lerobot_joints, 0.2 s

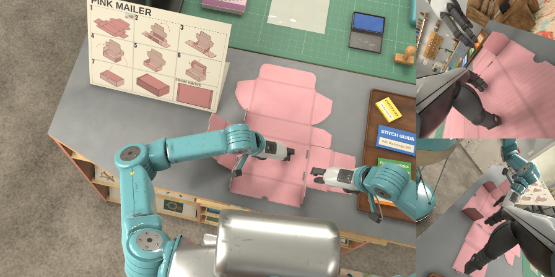R joints 69 59 -55 133 81 -75 -17, 399 -179 96, 18 -16 -97, 17 98 -13, 96, tips 16 -12 123, 21 98 127, 4 106 125. L joints 65 28 -67 109 57 -64 -12, 470 4 17, 22 1 -98, -18 98 -3, 71, tips 13 -3 124, 20 -89 125, 4 -88 125. Torso joints 263. Base. Camera -19 97 1283, 37 8 -93, 22 -97 1
{"right_j1.pos": 68.6, "right_j2.pos": 59.5, "right_j3.pos": -54.6, "right_j4.pos": 132.8, "right_j5.pos": 81.2, "right_j6.pos": -75.1, "right_j7.pos": -17.3, "right_grip.pos": 100, "right_thumb_x.pos": 15.7, "right_thumb_y.pos": -12.0, "right_thumb_z.pos": 123.1, "right_index_x.pos": 21.0, "right_index_y.pos": 98.3, "right_index_z.pos": 126.5, "right_middle_x.pos": 4.2, "right_middle_y.pos": 106.5, "right_middle_z.pos": 125.2, "left_j1.pos": 64.8, "left_j2.pos": 27.9, "left_j3.pos": -66.6, "left_j4.pos": 109.1, "left_j5.pos": 57.3, "left_j6.pos": -64.1, "left_j7.pos": -11.6, "left_grip.pos": 74, "left_thumb_x.pos": 13.0, "left_thumb_y.pos": -2.6, "left_thumb_z.pos": 123.6, "left_index_x.pos": 20.4, "left_index_y.pos": -89.0, "left_index_z.pos": 125.4, "left_middle_x.pos": 4.4, "left_middle_y.pos": -88.3, "left_middle_z.pos": 125.2, "t1.pos": 263.2, "forward.pos": 0.0, "left.pos": 0.0, "turn_left.pos": 0.0}

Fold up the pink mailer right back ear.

{"right_j1.pos": 69.6, "right_j2.pos": 58.3, "right_j3.pos": -55.1, "right_j4.pos": 122.8, "right_j5.pos": 82.6, "right_j6.pos": -76.8, "right_j7.pos": -26.6, "right_grip.pos": 100, "right_thumb_x.pos": 15.9, "right_thumb_y.pos": -12.1, "right_thumb_z.pos": 122.8, "right_index_x.pos": 21.0, "right_index_y.pos": 104.9, "right_index_z.pos": 124.6, "right_middle_x.pos": 4.3, "right_middle_y.pos": 106.1, "right_middle_z.pos": 125.2, "left_j1.pos": 63.5, "left_j2.pos": 28.2, "left_j3.pos": -67.2, "left_j4.pos": 107.7, "left_j5.pos": 57.1, "left_j6.pos": -62.5, "left_j7.pos": -13.0, "left_grip.pos": 58, "left_thumb_x.pos": 15.2, "left_thumb_y.pos": -6.2, "left_thumb_z.pos": 124.1, "left_index_x.pos": 20.6, "left_index_y.pos": -87.5, "left_index_z.pos": 125.9, "left_middle_x.pos": 4.4, "left_middle_y.pos": -88.5, "left_middle_z.pos": 125.2, "t1.pos": 262.4, "forward.pos": 0.0, "left.pos": 0.0, "turn_left.pos": 0.0}
